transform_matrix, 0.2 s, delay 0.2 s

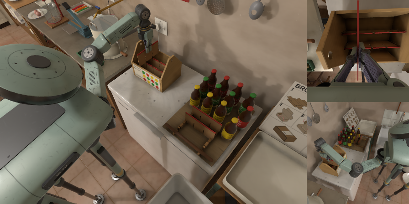R 774 124 200, 1 -1 -100, -15 -99 1, 2. Base. Camera 42 -525 945, 44 40 -81, 58 -81 -8
matrix: 0.988 -0.153 0.008 0.774 -0.153 -0.988 -0.008 0.124 0.009 0.007 -1.000 0.200; gripper: 0.002
base: 0.000 0.000 0.000

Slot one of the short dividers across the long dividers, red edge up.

matrix: 0.993 -0.119 0.009 0.774 -0.119 -0.993 -0.008 0.125 0.009 0.007 -1.000 0.182; gripper: 0.000
